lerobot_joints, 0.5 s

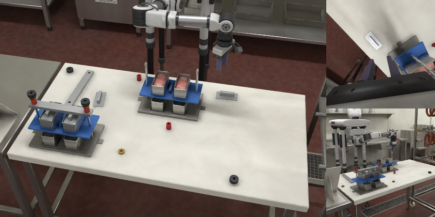R joints 16 106 -83 107 -72 92 27, 596 300 993, 0 -1 -100, 91 -41 0, 36. Torso joints 606. Base. Camera 2085 381 2140, -70 -17 -69, -22 98 -1
{"j1.pos": 15.8, "j2.pos": 106.4, "j3.pos": -82.6, "j4.pos": 107.1, "j5.pos": -72.0, "j6.pos": 92.3, "j7.pos": 27.0, "grip.pos": 33, "t1.pos": 606.5, "forward.pos": 0.0, "left.pos": 0.0, "turn_left.pos": 0.0}

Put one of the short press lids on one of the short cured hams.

{"j1.pos": 9.1, "j2.pos": 99.7, "j3.pos": -90.0, "j4.pos": 107.2, "j5.pos": -80.5, "j6.pos": 87.3, "j7.pos": 10.9, "grip.pos": 33, "t1.pos": 606.5, "forward.pos": 0.0, "left.pos": 0.1, "turn_left.pos": 0.0}
